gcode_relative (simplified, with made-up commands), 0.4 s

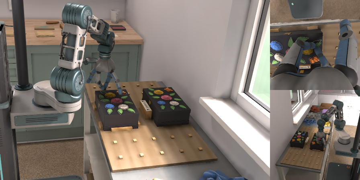R 337 104 133, 0 1 -100, 74 67 0, 1, tips 0 -11 155, 103 0 153, 0 10 155, -106 0 151. Base. Camera 45 -1431 837, 26 87 -42, 96 -26 7

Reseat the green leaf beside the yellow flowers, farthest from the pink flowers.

G91 G1 X-0.4 Y0.7 Z2.5 A0.0 B0.0 C0.2 S0.0
M100 (index) -3.9 0.0 1.8
M100 (ring) 5.6 0.0 3.3
